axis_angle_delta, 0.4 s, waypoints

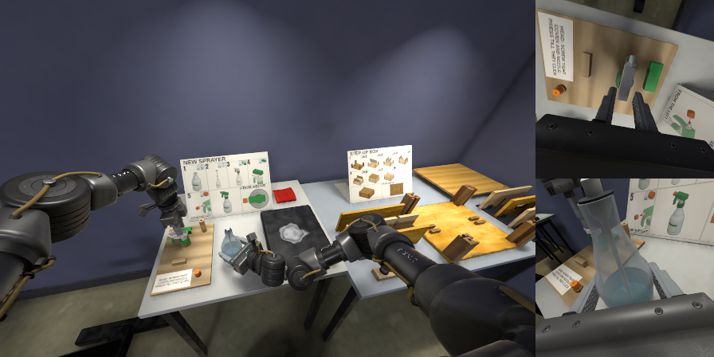R 554 27 900, 72 61 -32, 64 -77 0, 74. L 660 214 930, 0 0 -100, 100 -4 0, 27. Base. Camera 136 -20 1505, 79 -18 -58, -23 -97 0

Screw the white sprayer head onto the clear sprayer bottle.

right position: -0.1 0.0 0.0; rotation: 0.51 0.86 -0.01 0.1; gripper: 6.9
left position: 0.0 0.0 -2.5; rotation: 0.40 -0.90 0.16 0.5
base: 0.0 0.0 0.0
